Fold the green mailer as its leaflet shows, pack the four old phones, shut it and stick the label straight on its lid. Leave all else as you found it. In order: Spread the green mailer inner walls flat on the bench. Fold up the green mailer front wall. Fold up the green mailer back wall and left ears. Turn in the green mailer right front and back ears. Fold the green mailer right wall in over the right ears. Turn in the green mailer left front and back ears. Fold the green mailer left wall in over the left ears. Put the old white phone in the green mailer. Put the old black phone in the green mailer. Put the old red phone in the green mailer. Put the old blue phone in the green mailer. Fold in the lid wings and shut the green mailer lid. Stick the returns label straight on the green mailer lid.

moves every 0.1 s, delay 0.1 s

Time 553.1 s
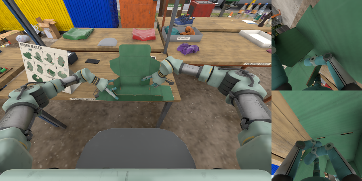C550 R533635375479594526420499441059t500507634i482490595m425542646e597568313 L464643367574567498433574502142t500473616i594447630m405452633e396579306 E500550

R547492471494488501500m501496501
R560493481493484502500m501497501
R562497485493484502500
R555501475494487502500
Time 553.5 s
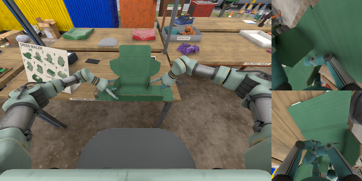C550 R549633368475595517429494429057t500507634i482490595m426536647e608565306 L464643367574567498433574502142t500473616i593447631m406451634e395579306 E500550

R547503459495490501500
R542504450495491501500
R536503447496492501500
R528503447496494500500
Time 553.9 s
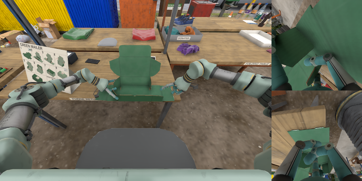C550 R565634354471595508439488421056t500507634i482490595m427536648e621564294 L464643367574567498433574502142t500473616i593447631m407451634e395579306 E500550

R512503449497496500500
R495502454498499500500
R480501471
R472499494
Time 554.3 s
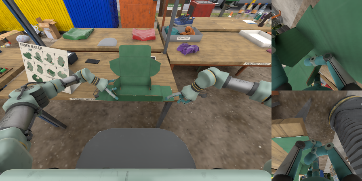C550 R569635336471596504443486419056t500507634i482490595m427536648e630563282 L463643367574567498433574502142t500473616i593447631m407451634e395580306 E500550

R474498519500498500500e480500529
R481496537500497500500
R484496545500495500500
R479495545500495500500
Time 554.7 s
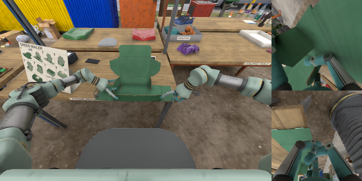C550 R561635343471596503444485418056t500507634i482490595m428536648e626563289 L464643367574567498433574502142t500473616i593447631m407451634e396579306 E500550

R469496539500493500500
R460496530500493500500
R453498515500491500500
R451499500501490500500
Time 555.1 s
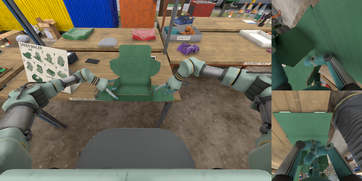C550 R550634356470595499452485414055t500507634i482490595m429536648e613563302 L464643367574567498433574502142t500473616i593447631m407451634e395579306 E500550

R456501485501491500500
R465501473501493500500
R477501472500496500500
R489500481
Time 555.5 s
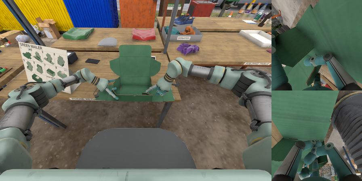C550 R535634351471596497461486409055t500507634i482490595m428534648e605565308 L464643367574567498433574502142t500473616i593448631m407451634e395579306 E500550

R497500492
hold
hold
hold
R509498508500501500500
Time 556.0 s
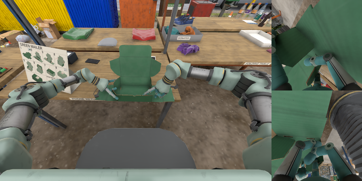C550 R533634348471596497462485409055t500507634i482490595m427534648e606565308 L464643367574567498433574502142t500473616i593448631m407451634e395579306 E500550

R525497524500505500500
R544496528500509500500
R558497516500512500500
R553498501501510500500
